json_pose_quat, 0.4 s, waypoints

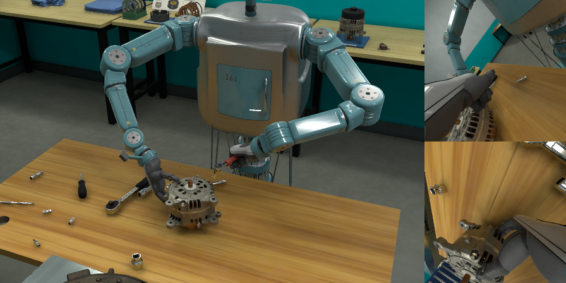R 561 -64 94, 31 95 0, -1 1 -100, 80, tips 15 -1 124, 21 93 125, 4 94 125. L 453 89 126, 8 -19 -98, 29 94 -16, 0, tips 54 -100 78, 23 -43 56, 5 -41 54. Base. Camera 1671 512 958, -81 -33 -48, -38 93 -1
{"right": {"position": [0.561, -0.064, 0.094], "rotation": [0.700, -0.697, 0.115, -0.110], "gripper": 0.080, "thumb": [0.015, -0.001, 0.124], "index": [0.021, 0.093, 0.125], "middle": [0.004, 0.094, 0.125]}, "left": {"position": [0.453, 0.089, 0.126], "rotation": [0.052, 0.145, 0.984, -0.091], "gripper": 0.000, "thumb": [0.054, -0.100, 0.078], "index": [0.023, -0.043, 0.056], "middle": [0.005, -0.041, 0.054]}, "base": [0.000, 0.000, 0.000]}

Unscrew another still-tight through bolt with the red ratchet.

{"right": {"position": [0.572, -0.066, 0.094], "rotation": [0.707, -0.704, 0.046, -0.047], "gripper": 0.065, "thumb": [0.018, 0.053, 0.115], "index": [0.020, 0.057, 0.121], "middle": [0.004, 0.074, 0.123]}, "left": {"position": [0.453, 0.089, 0.127], "rotation": [0.053, 0.145, 0.984, -0.092], "index": [0.023, -0.048, 0.055], "middle": [0.005, -0.046, 0.052]}}
